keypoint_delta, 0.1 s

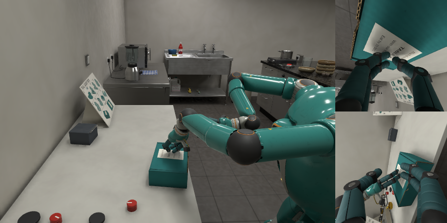R 157 469 1002, -97 22 11, 24 94 23, 41, tips 0 -29 145, 12 28 147, -12 29 147. L 27 538 939, -25 85 47, -89 -1 -45, 4, tips 0 11 145, 12 -10 147, -12 -10 147. Base. Camera 636, 1 36 93, 100 -2 0

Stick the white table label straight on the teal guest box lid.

R500499500500496499502505501t500500500i500500499m500500500 L523491497495500499503500503t500500500i500498501m500500500 B500500500
